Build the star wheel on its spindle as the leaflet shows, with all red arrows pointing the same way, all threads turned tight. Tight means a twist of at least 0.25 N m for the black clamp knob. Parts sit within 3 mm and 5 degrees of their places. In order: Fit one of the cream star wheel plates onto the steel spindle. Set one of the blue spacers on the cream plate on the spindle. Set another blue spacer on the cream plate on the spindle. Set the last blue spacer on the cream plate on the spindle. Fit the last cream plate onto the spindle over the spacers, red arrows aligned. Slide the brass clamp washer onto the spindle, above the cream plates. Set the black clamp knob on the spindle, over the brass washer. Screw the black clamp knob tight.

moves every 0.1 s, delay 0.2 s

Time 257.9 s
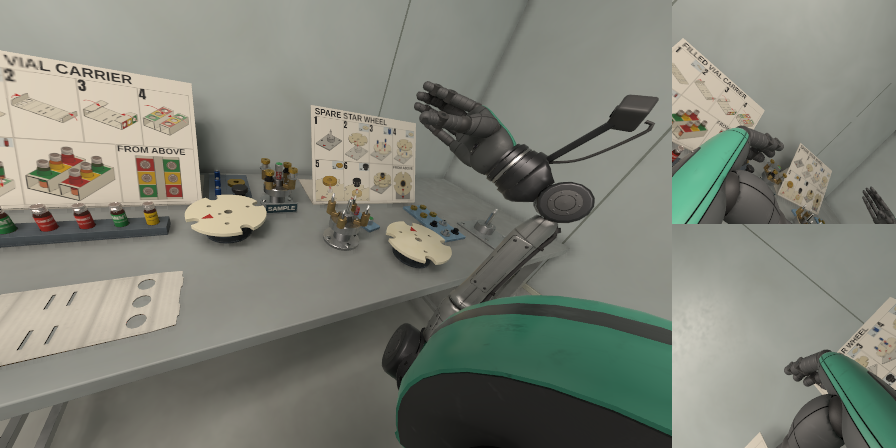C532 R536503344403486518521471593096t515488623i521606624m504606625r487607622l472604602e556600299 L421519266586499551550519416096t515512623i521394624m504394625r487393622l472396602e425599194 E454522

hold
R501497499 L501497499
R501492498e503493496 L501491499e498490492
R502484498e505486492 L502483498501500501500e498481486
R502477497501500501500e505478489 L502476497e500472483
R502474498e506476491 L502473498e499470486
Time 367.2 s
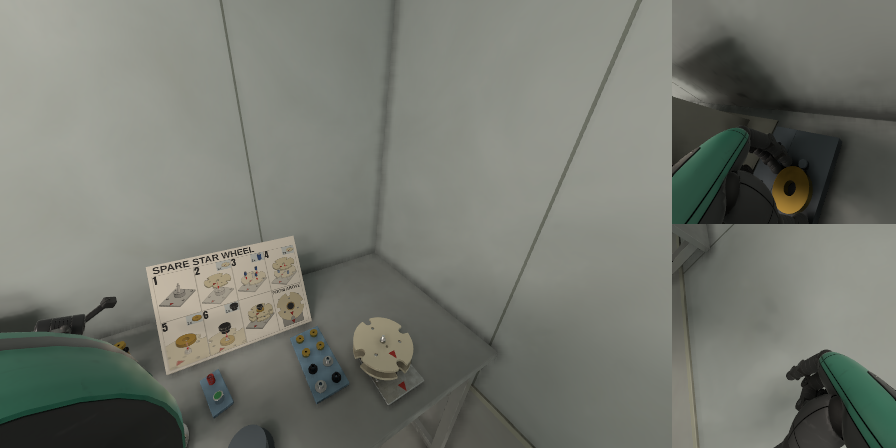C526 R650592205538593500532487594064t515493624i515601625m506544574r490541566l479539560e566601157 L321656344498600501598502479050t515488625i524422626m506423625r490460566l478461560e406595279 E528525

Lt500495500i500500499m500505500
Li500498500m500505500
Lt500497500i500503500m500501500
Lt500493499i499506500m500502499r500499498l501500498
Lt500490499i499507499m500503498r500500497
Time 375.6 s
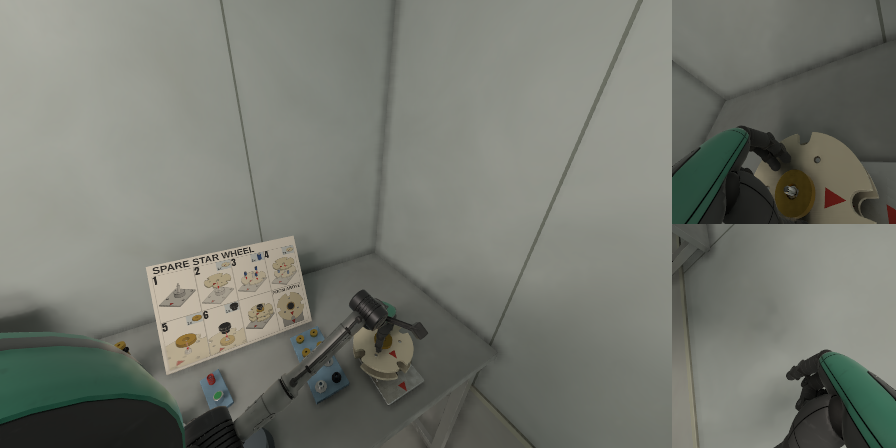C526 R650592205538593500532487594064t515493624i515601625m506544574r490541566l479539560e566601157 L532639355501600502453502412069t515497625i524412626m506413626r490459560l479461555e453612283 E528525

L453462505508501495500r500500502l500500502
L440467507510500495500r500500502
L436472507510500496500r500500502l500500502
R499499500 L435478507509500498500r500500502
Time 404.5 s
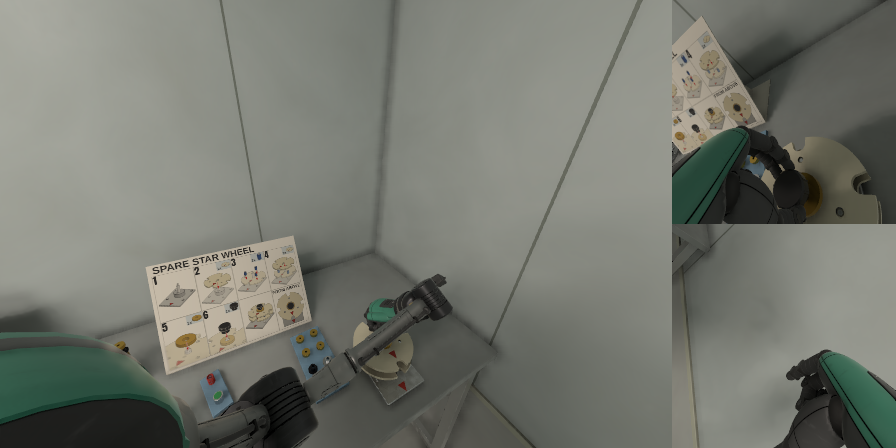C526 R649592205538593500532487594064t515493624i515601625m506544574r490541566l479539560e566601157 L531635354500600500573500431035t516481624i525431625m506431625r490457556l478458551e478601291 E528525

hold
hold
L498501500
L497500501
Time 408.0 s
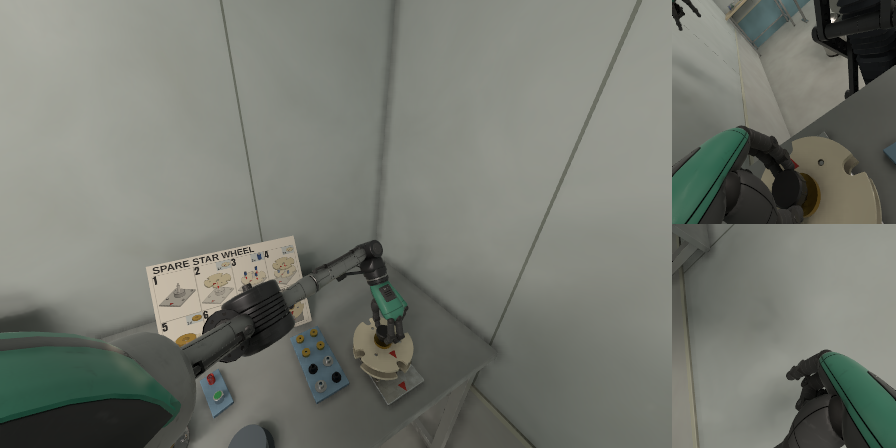C526 R649592205538593500532487594064t515493624i515601625m506544574r490541566l479539560e566601157 L531636354500600499454501589035t513479624i525430625m507429626r490457556l478458550e470577316 E528525

hold
hold
L500500500500500500500t503481496
hold
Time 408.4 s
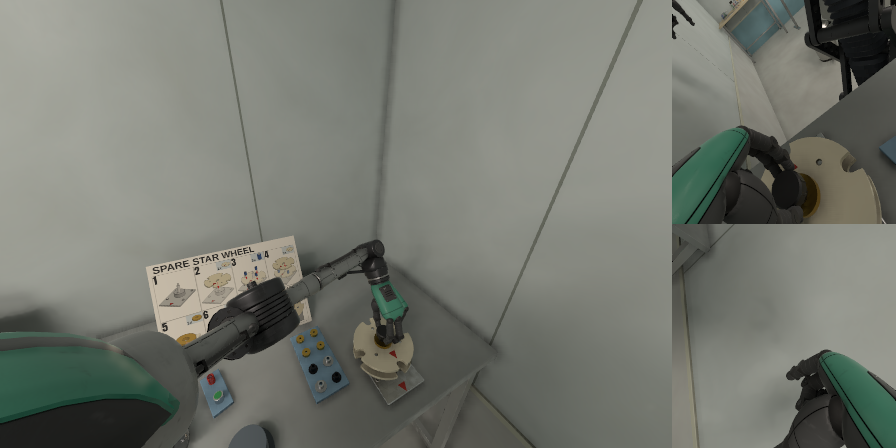C526 R649592205538593500532487594064t515493624i515601625m506544574r490541566l479539560e567601157 L531636354501600500455501589035t513480624i524430625m506429626r490457556l478458550e470577316 E528525

hold
hold
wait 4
L499501500500508501500t503487497i499505499m500509497
L498502501500515501500t501496500i500502500m500503500
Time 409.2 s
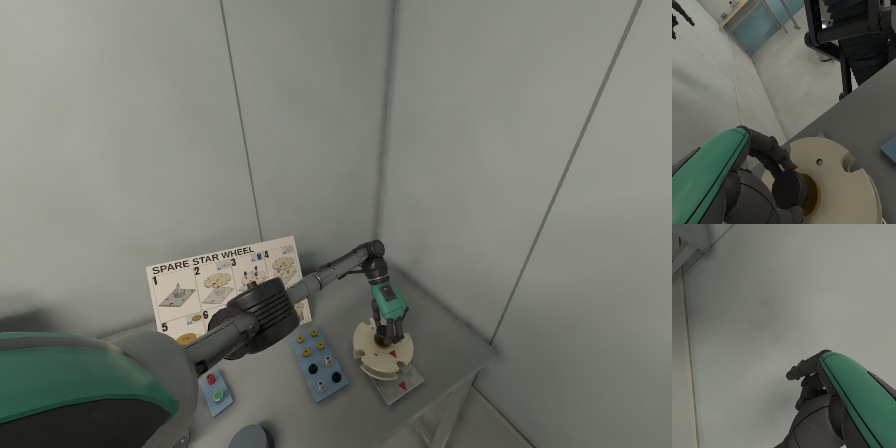C526 R649592205538593500532487594064t515493624i515601625m506544574r490541566l479539560e566601157 L531636353501600500455501589035t514480624i524430625m506430626r490457556l478458550e470577316 E528525

L498502501500514501500t500501500i500499500m500499500
Lt499501500i500499500m500498500
L499502501501485500500t499502500i500498500m500498500
L500500501501464500500t500502500i500498500m500498500
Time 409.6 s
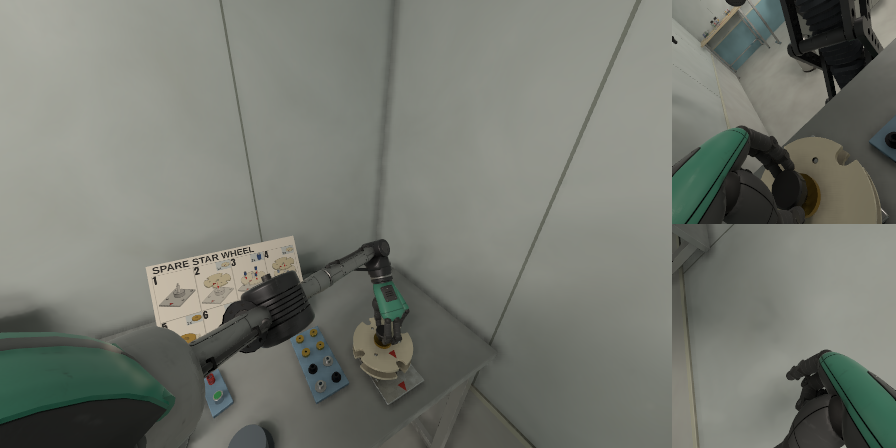C526 R649592205538593500532487594064t515493624i515601625m506544574r490541566l479539560e566601157 L531636354500600499469500595038t514482624i524429625m506428626r490457556l478458550e477573316 E528525

L498499500500450500500t500506500i500493500m500493500r500501502l500501501
L499498500499445499500t501507500i499488500m500490499r500500504l500501503
L500499500500442499500t501505500m501491499r500501503l501502506
L501499500500441499500i499495500m501496500r500502506l501500504e446521482
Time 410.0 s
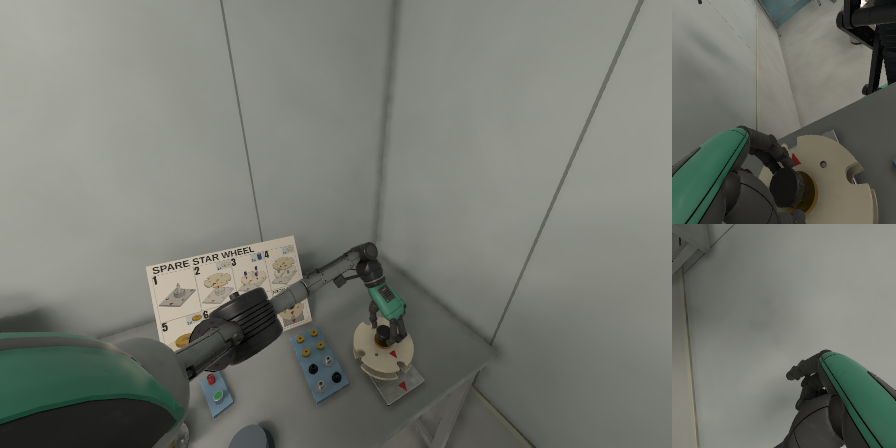C526 R650591205538593500532487594064t515493624i515601625m506544574r490541566l479539560e567601156 L531636354499600500422499562050t514487624i524422625m506421626r490458558l478459552e457585314 E528525

L502499499500441498500i500501500r500502505l501500502
L501498500500442498500i500501500m500501500r500500504l500500502
L501499500500442498500i500501500r500500502
L501499500500443499500r500500502
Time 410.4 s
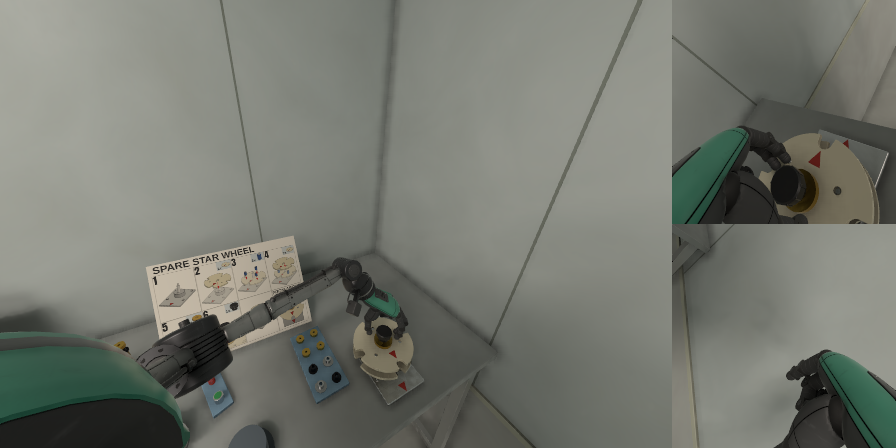C526 R650592205538593500532487594064t515493624i515601625m506544574r490541566l479539560e567601157 L531637354499600500401499487057t515489624i524418625m506417626r490460564l478460556e438592307 E528525

L501499500500442499500l500500502
L502499501500442500500
L501499501501442500500r500500501
L501499501501442500500
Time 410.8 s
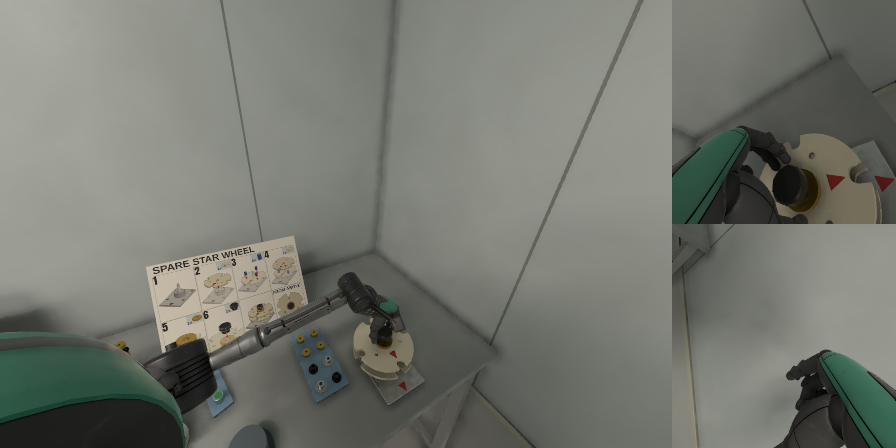C526 R650592205538593500532487594064t515493624i515601625m506544574r490541566l479539560e567601157 L531636354500600499440499420056t515489624i524418625m506417625r490460566l478460558e440599300 E528525

L500499501500441500500l501501501
L500499501500441500500
L500499500500442501500
L500500499499443501500
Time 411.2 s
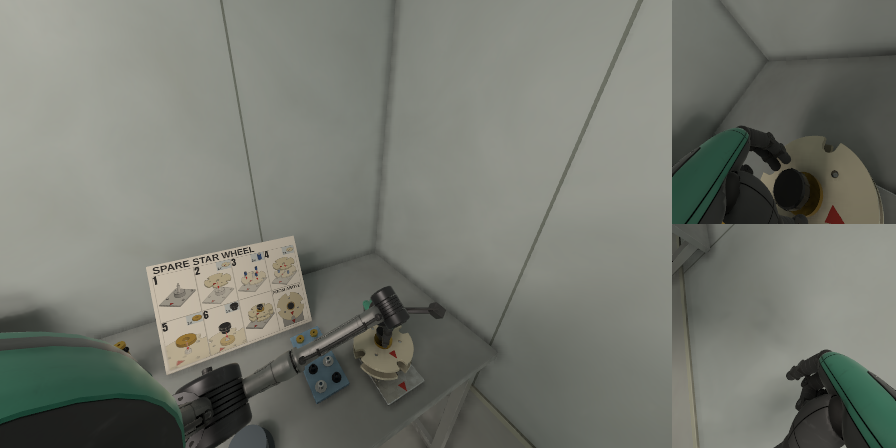C526 R649592205538593500532487594064t515493624i515601625m506544574r490541566l479539560e567601157 L531636355501600500515500401056t515489624i524418625m506417625r490460566l479461560e458605295 E528525

L500500499499446501500
L500499500500450501500e553481495
L500499500500458501500e553482486
L500500498499475501500
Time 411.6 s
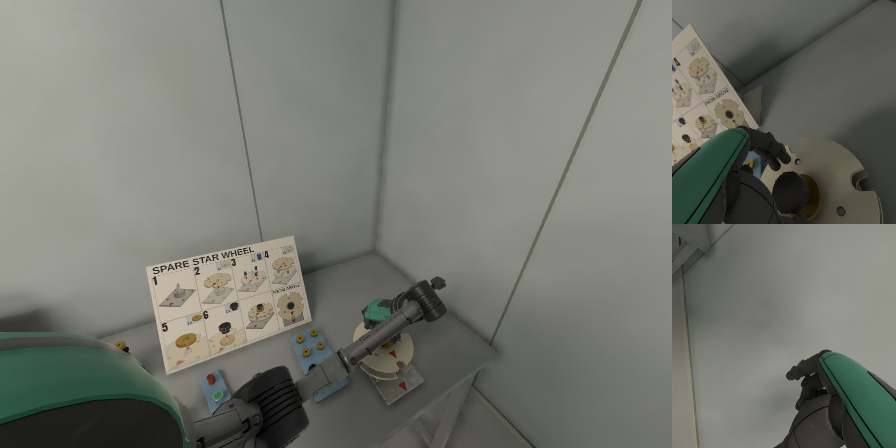C526 R649592205538593500532487594064t515493624i515601625m506544574r490541566l479539560e566601157 L531636355501600501578500438056t515489624i524418625m506417625r490460566l479461560e480600292 E528525

L500501496499490501500
hold
L500500500
hold
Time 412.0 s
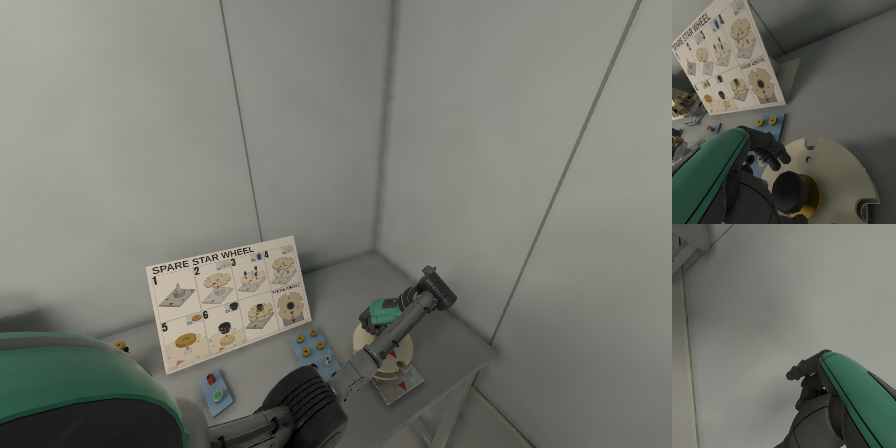C526 R649592205538593500532487594064t515493624i515601625m506544574r490541566l479539560e566601157 L531636354500600500590500457056t515489624i524418625m506417625r490460566l479461560e489597289 E528525

Lt500499500
L501500500500501500500t500494500i500506500m500506500
L503499499500503500500t500488500i500512500m500512500
L502499499500504500500t500489500i500512500m500512500
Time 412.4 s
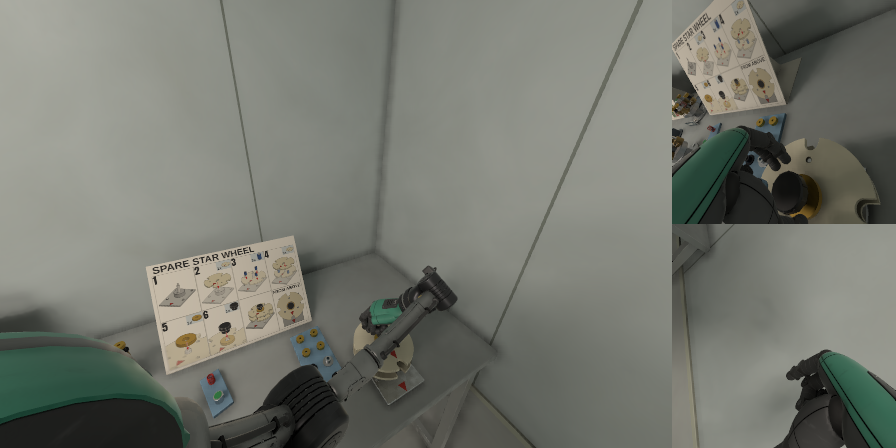C526 R649591205538593500532487594064t515493624i515601625m506544574r490541566l479539560e566601157 L531636354500600500590500457054t515488624i524419625m506418625r490460566l479461560e489597289 E528525

L501500500500506500500t501488498i500505499m500505499r500500499l500500499e493503502
L500500501500517500500t502476493i499509497m500508496r500500497l500500497e476509509
L500499501500535500500t504461485i498516495m499515493l501500497e455514515
L499499501500549500500t504460484i498518495m499518493r500500497
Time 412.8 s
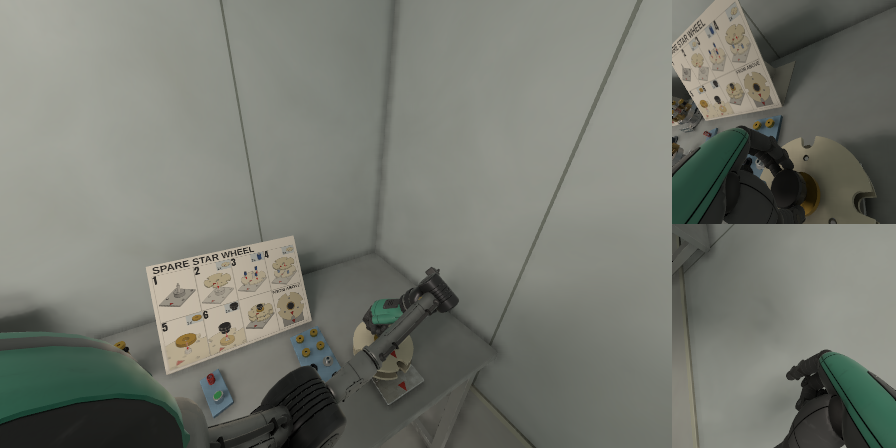C526 R649592205538593500532487594064t515493624i515601625m506544574r490541566l479539560e566601157 L532636354500600500585500447036t515479624i524428625m506427625r490460565l479461559e485598290 E528525

L499499501500554500500t504458483i498521494m500521493r500500497l501499497
L499499501501555499500r500500497e443510506
L499499501501555499500t503461485i498519495m500519494r500500497
L500499501501555500500t502467488i498514496m499515495r500500497l500500498
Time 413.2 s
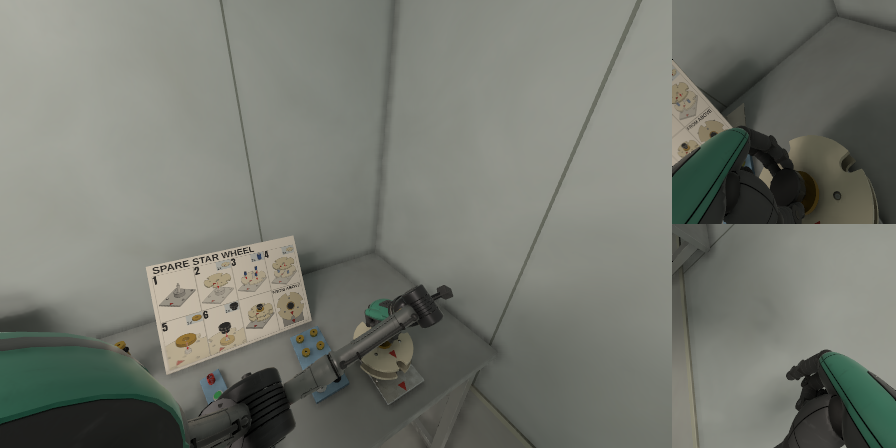C526 R650592205538593500532487594064t515493624i515601625m506544574r490541566l479539560e567601157 L532636354500600500531500405034t516478624i524430625m506429625r490460561l479460555e464604294 E528525

L500499501501555500500t501474493i498510498m499511497l500500498
L500499501500555500500t500480495i498507499m500508498r500499497l500500498
L500499501500555500500t499485496i499505499m501506498l500499498
L500499501500555499500t499488497i499504499m501504498
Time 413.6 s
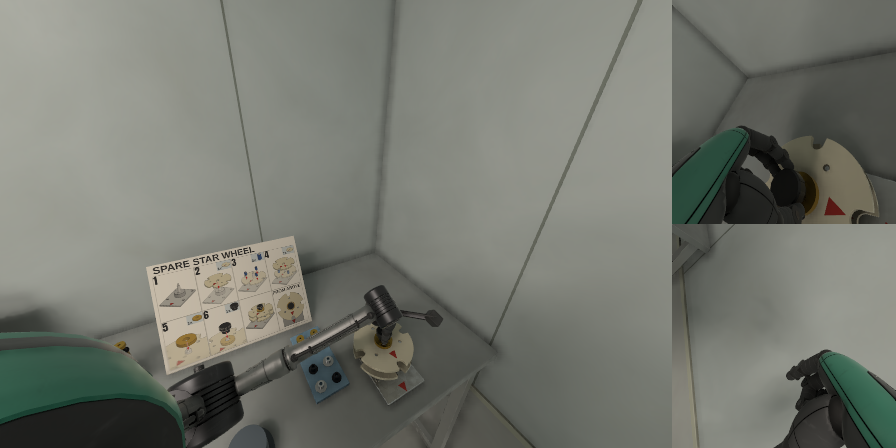C526 R650592205538593500532487594064t515493624i515601625m506544574r490541566l479539560e567601157 L532636354499600499457499409034t516478624i524429625m505428625r490460558l479460553e445602298 E528525

L500499501500555499500t499489498m501504499r499499499
L500499501500554499500t499483497i499507499m500507498l500499500
L500499501500554499500t500473492i499512497m500512496r499498500
L501499501500554499500t501466488i498515496m500516494r500498499
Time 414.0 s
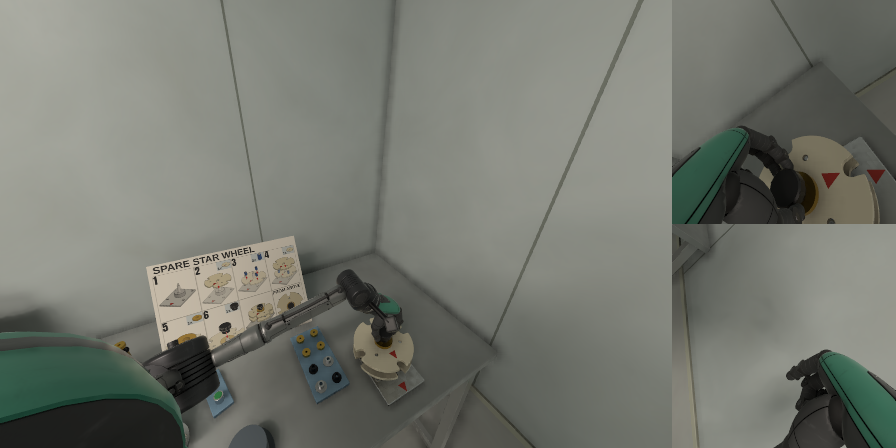C526 R650592205538593500532487594064t515493624i515601625m506544574r490541566l479539560e567601157 L532637353499600499407499462036t516479624i524429625m506428625r490459557l478459551e438594305 E528525

L501499501500555499500t501467489m500515495
L501499501500555499500i498515496m500516495
L501499501500555499500t501469490m499515495
L502500500500555500500t501472491i499513497m500514496
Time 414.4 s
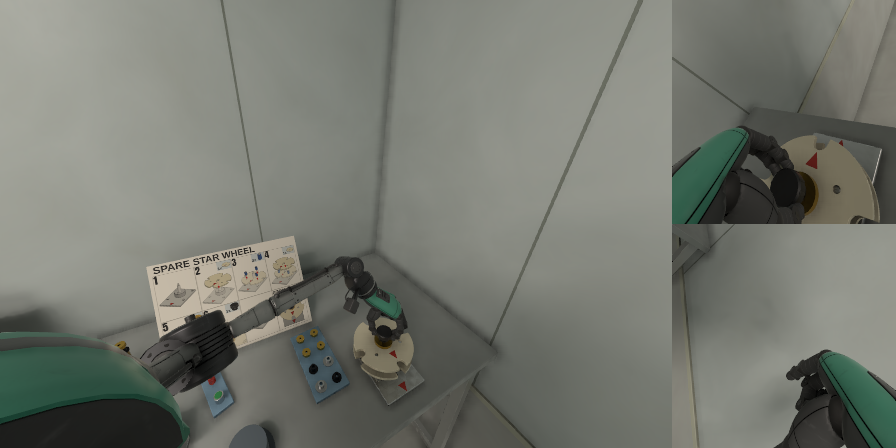C526 R650592205538593500532487594064t515493624i515601625m506544574r490541566l479539560e567601157 L532637354499600500406499535034t515478624i524429625m506428625r490457556l478458551e448588312 E528525

L502500500500555500500t500475493i498511498m500511497
L502499500500542500500t499478494i498509498l500500499
L502499499500522500500t499480495m500509497
L502499499500507500500t499482496i499508499m500508498
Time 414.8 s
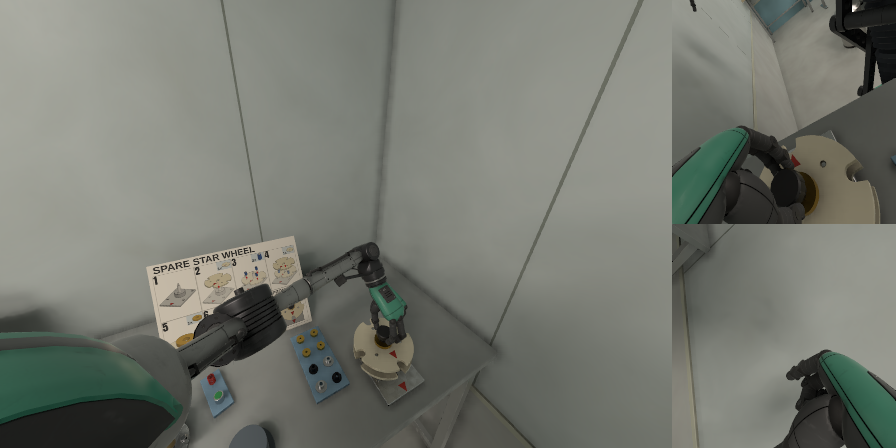C526 R650592205538593500532487594064t515493624i515601625m506544574r490541566l479539560e567601157 L531636354500600500450500587035t516478624i524429625m507428625r490457556l478458551e469577316 E528525

Lt498483496i499507499
hold
L502500499500502500500t499487498i499505499m500506499
L502500499500509500500t500496500i500501500m500502500
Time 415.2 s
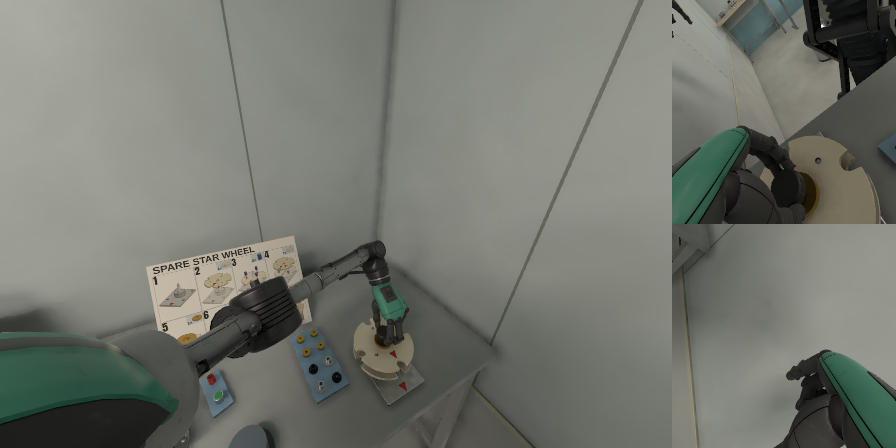C526 R650592205538593500532487594064t515493624i515601625m506544574r490541566l479539560e567601157 L532636354500600500455500589035t515479624i524429625m507428625r490457556l478458550e471576316 E528525

L502500500500515500500t500501500i500499500m500499500
L502500500500513500500t500501500i500498500m500498500
L502500499500504500500t499501500i500498500m500498500
L501500499500485500500t499502500i500497500m500497500
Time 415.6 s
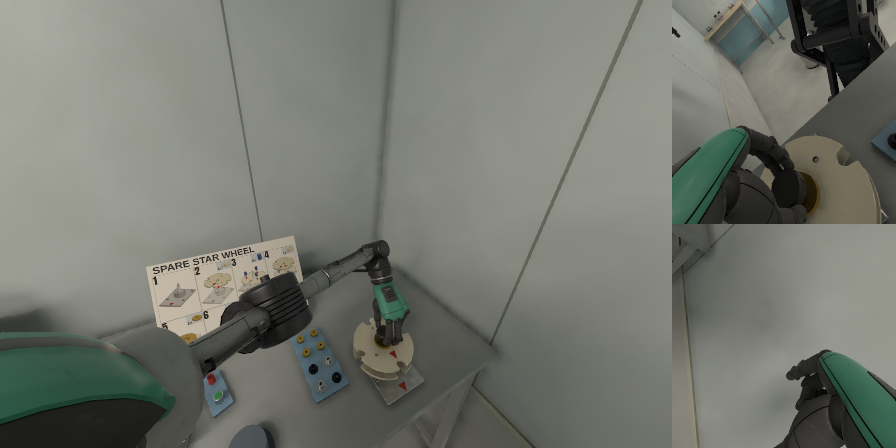C526 R650592205538593500532487594064t515493624i515601625m506544574r490541566l479539560e566601157 L532636354500600500469500595039t517481625i524428626m507427625r490457556l478458550e478572316 E528525

L499500500500468500500t499505500i500494500m500494500r500501502l500501501
L498500500500455500500t499508499i500491500m500492500r500503503l500501503
L499499499500448499500t499506499r500502506l501502506e437531492
L500499499500443499500r500500505l501501504
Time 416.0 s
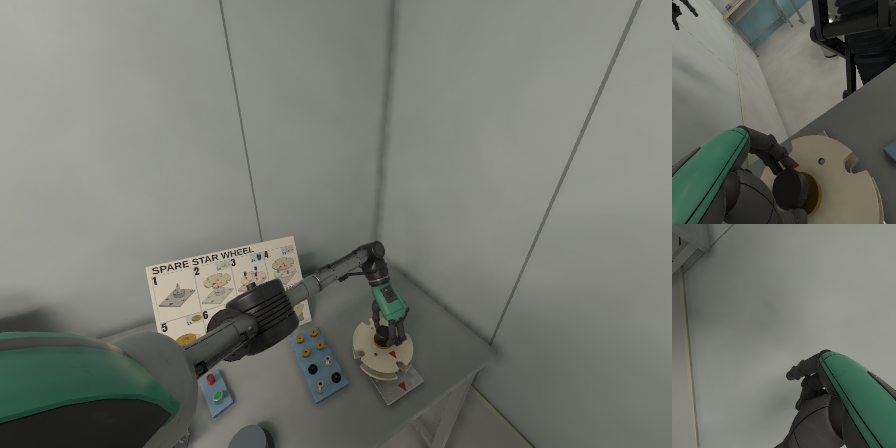C526 R649592205538593500532487594064t515493624i515601625m506544574r490541566l479539560e566601157 L532637354499600500438499578050t515486625i524422626m507421625r490458557l478459552e464581315 E528525

L500498499499442499500t500499500r500500503
L501499499499442499500t500499501r500500502l500500502
L501499500500442499500i499500500r500500502
L501499500500442499500r500500502
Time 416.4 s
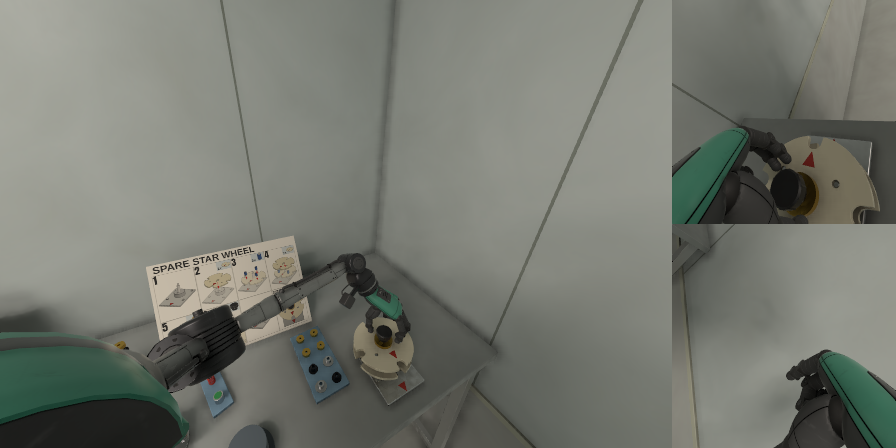C526 R650592205538593500532487594064t515493624i515601625m506544574r490541566l479539560e567601157 L532636353499600499401499511056t515489624i524418626m507418625r490459562l478460556e442590310 E528525

L501499500500442499500r500500502l500500502
L502499500501442499500
L502500500501442499500r500500502
L501500501500442500500r500501501l501500501
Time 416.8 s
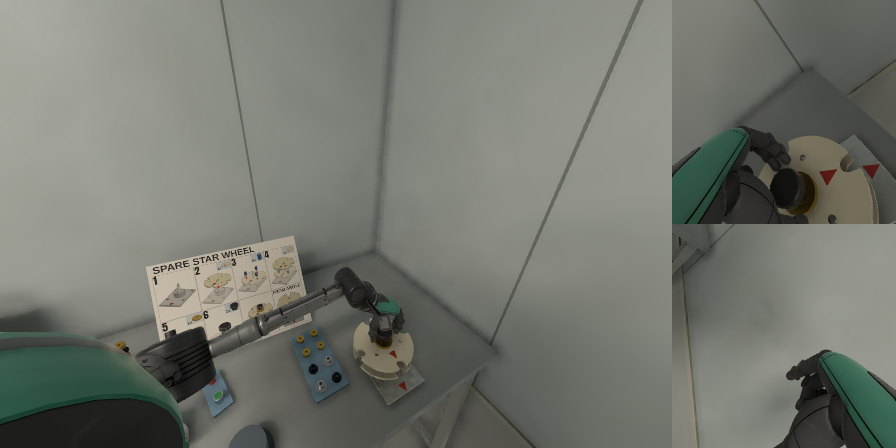C526 R650591205538593500532487594064t515493624i515601625m506544574r490541566l479539560e567601157 L532636353500600499422499437056t515489625i523418626m507418625r490459565l478460558e437595303 E528525

L501500501500442500500
L501500502500442501500l501501501
L500501501500442501500
L500500501499441501500
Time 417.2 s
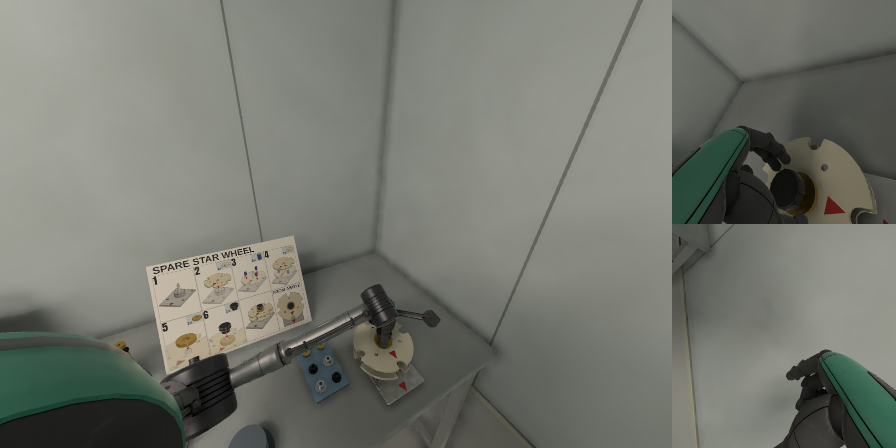C526 R649592205538593500532487594064t515493624i515601625m506544574r490541566l479539560e567601157 L533636354502600500490500400056t515489625i523418626m507418625r490460566l479461560e451603297 E528525

L500500500499441501500
L501500499499445502500
L500500499500451502500
L500499500500456501500e554482486
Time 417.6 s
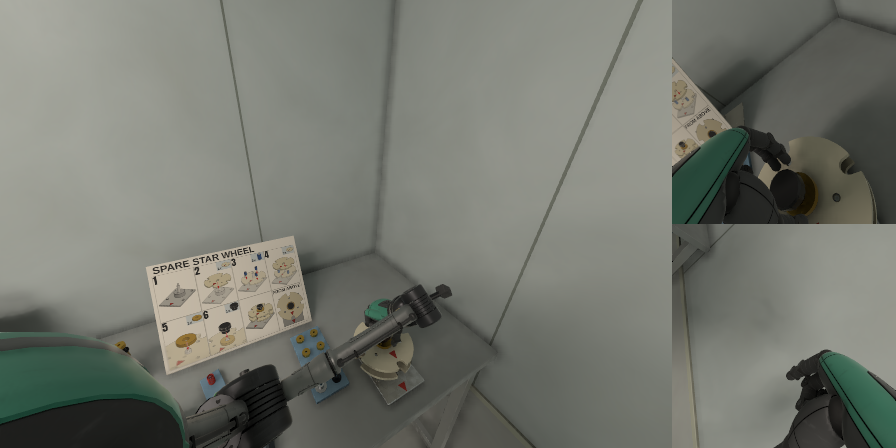C526 R649592205538593500532487594064t515493624i515601625m506544574r490541566l479539560e566601157 L532636354502600500564499423056t515489625i523418626m507418625r490460566l479461560e474602294 E528525

L500500499499470501500e542487483
hold
hold
hold
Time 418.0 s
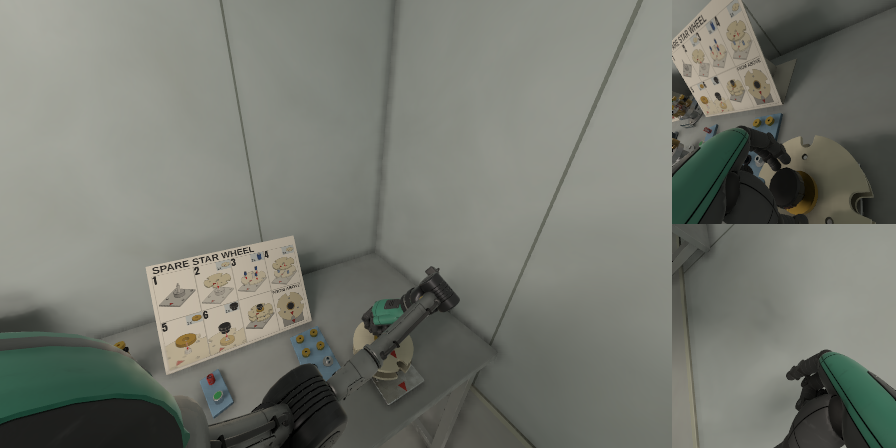C526 R649592205538593500532487594064t515493624i515601625m506544574r490541566l479539560e566601157 L532636354500600500590500457056t515489625i523418626m507418625r490460566l479461560e489596289 E528525

L499500500500500500500
L499500500t500497500i500504500m500505500
L498500500500502500500t500491500i500510500m500510500
L497500501500504500500t500489500i500512500m500512500
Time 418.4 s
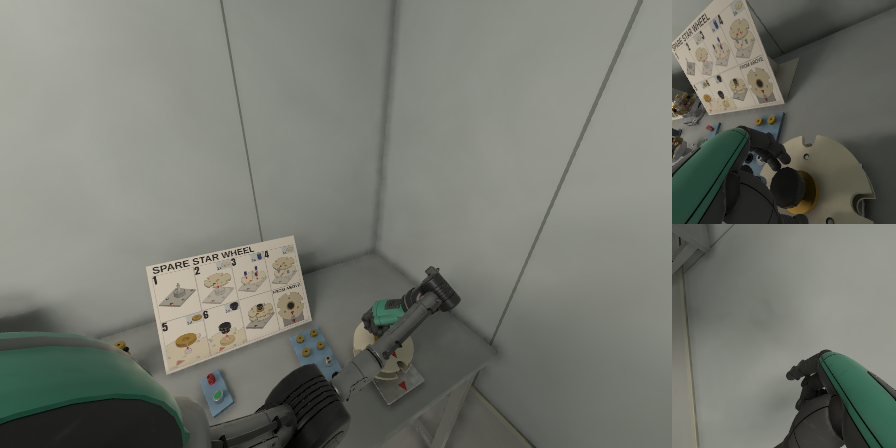C526 R650591205538593500532487594064t515493624i515601625m506544574r490541566l479539560e567601157 L532636354500600500590500457055t515488625i523419626m507419625r490460566l479461560e490596289 E528525

L497500501500505500500t500490500i500505500m500505500
L498499501500512500500t500495500i500504500m500504500e482507506
L499499501500530500500t501487497i500506499m500505498r500500499l500500499e460512515
L499500501500546500500t502472491i499514496m499513495r500500497l500500497e445516515
